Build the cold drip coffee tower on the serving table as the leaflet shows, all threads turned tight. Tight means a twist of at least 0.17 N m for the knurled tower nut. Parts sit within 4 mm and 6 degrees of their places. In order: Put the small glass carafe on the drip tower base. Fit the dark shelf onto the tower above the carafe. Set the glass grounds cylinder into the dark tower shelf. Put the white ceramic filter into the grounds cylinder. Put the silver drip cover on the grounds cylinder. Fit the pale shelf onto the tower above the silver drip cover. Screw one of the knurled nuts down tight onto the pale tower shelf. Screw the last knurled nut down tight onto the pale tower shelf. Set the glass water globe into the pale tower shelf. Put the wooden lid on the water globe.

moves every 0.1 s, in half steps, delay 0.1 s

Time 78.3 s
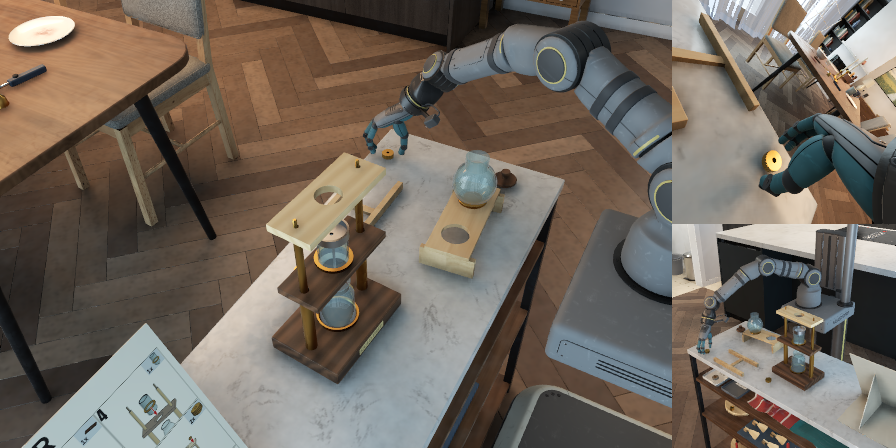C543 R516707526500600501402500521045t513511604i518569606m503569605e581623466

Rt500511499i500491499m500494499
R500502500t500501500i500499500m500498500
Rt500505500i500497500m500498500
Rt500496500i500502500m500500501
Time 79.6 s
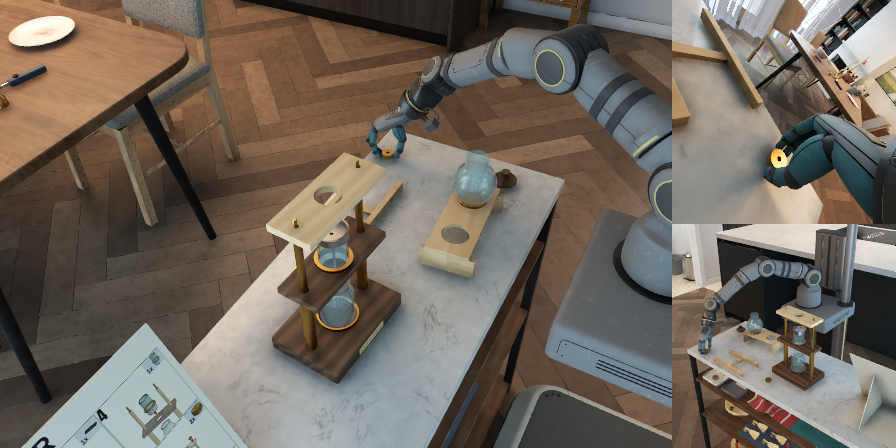C543 R516708526500600500402500521024t513520604i517556605m503555606e581623466

Rt500504500i500495500m500494500
Rt500501500i500499500m500499500
Rt500508498i500496498m500498498
Rt501514496i500493497m500497497
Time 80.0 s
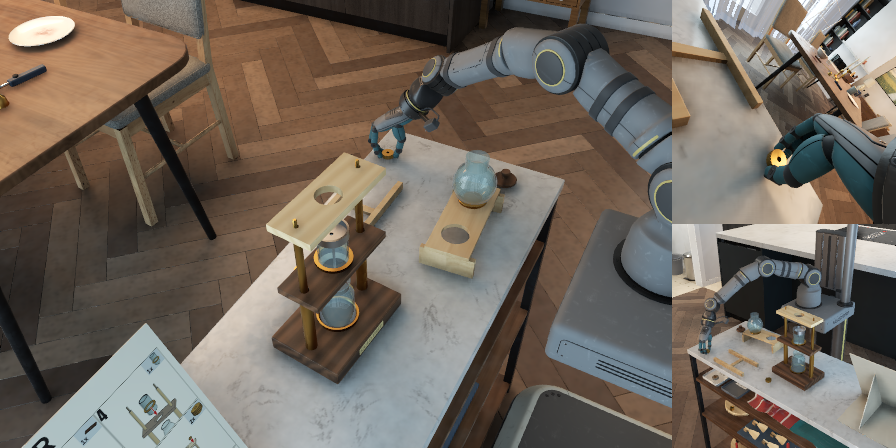C543 R516708526500600500402500521020t513520605i518554606m503552606e581623466

Rt501518494i500490496m500495497
Rt501516495
Ri499490497m501493498
R500492500t500510498i499493499m501495499
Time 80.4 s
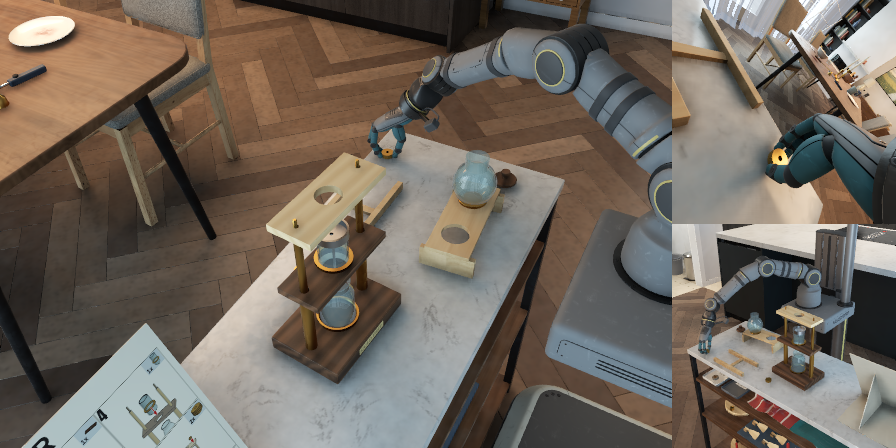C543 R516708526500600500402500521017t513523604i518553605m503553605e581623466

R500480500i499493498
R501456494500492500500m500495498
R499426484500480500500t501511497
R497400470500462500500
